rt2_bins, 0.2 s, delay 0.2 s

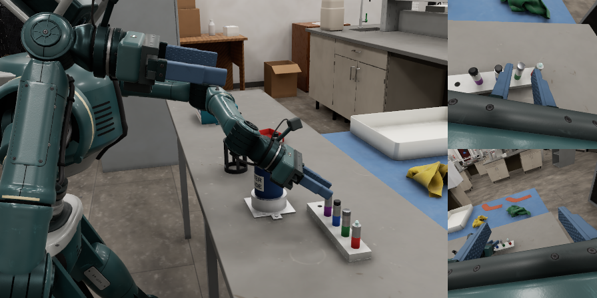R 347 -381 449, 98 4 -20, 3 -100 -3, 110. L 589 -130 132, 82 -19 -54, -22 -97 0, 31. Base. Camera 316 -991 553, 6 94 -34, 100 -8 -4

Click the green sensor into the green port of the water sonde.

0 128 128 128 128 128 128 0 135 126 117 128 128 128 182 128 128 128
